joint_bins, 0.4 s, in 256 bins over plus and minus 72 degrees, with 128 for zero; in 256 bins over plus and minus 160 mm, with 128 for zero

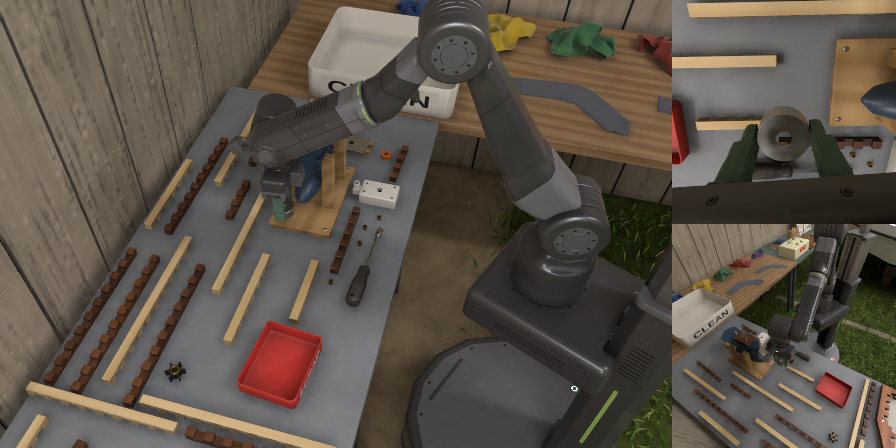R joints -33 43 77 0 60 5, 549 245 176, -1 -1 -100, 47 -88 0, 45. Torso joints 439. Base. Camera -104 866 1115, 43 -52 -74, -77 -64 0

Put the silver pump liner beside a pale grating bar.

126 144 133 128 107 115 88 128 128 128 128
